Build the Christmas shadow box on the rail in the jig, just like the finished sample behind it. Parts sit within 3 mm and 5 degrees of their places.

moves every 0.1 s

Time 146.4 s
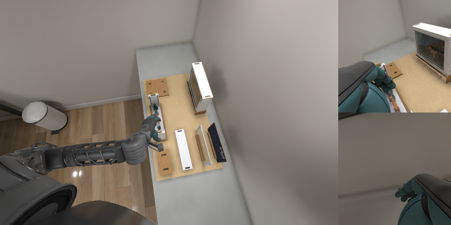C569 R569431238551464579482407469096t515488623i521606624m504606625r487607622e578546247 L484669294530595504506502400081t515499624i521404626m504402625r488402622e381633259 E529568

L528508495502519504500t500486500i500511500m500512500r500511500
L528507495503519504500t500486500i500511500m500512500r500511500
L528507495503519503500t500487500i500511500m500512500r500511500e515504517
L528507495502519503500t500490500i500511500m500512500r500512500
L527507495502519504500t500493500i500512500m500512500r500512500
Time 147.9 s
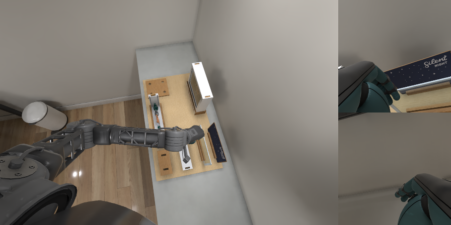C569 R569431238551464579482407469096t515488623i521606624m504606625r487607622e578546247 L530682285506600497413503451026t515473624i521433625m504432625r488432622e415637284 E529568

L528507495502518503500
L526506495502517503500
L523506495502516503500
L517505496501512503500
L513503497501508502500
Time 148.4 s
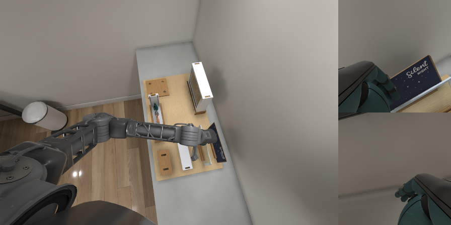C569 R569431238551464579482407469096t515488623i521606624m504606625r487607622e578546247 L543685282499600499402499478027t515474624i521432625m504432626r488432622e429635289 E529568

hold
L502500500500501500500
hold
L500500500
hold
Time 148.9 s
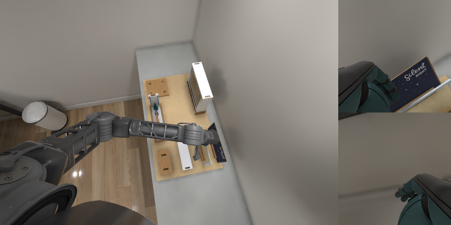C569 R569431238551464579482407469096t515488623i521606624m504606625r487607622e578546247 L544686282499600500402499482027t515474624i521432625m504432626r488432622e431634290 E529568

hold
hold
L500501500
hold
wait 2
L500510499t500498500i500502500m500501500r500503500
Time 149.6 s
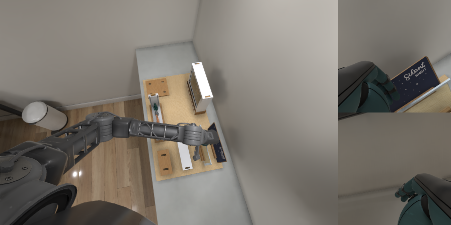C569 R569431238551464579482407469096t515488623i521606624m504606625r487607622e578546247 L544686282499600500402499482027t515474624i521432625m504432626r488432622e431634290 E529568

L500519498t500493499i500504499m500502499r500506500
L500521498t500495500i500505500m500506500
L500517500i500505500r500505500
L500510501t500498500m500505500
Lt500497500i500503500m500504500
